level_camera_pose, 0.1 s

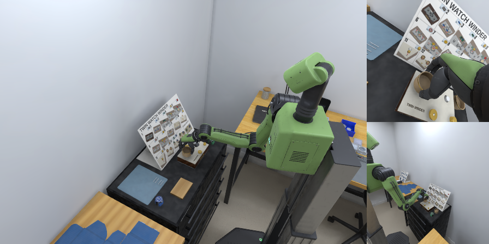R 40 1168 1087, 1 100 0, -83 1 55, 51, tips 15 12 124, 24 79 125, 6 78 126, -10 42 56. Base. Camera 2147, 1 66 76, 100 -2 0
R510792522501600500417501555051t500500500i500500500m500500500r500500500 B500500500

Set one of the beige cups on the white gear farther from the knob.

R510792523501600500417501556037t501513499i499494500m500494498r500500501
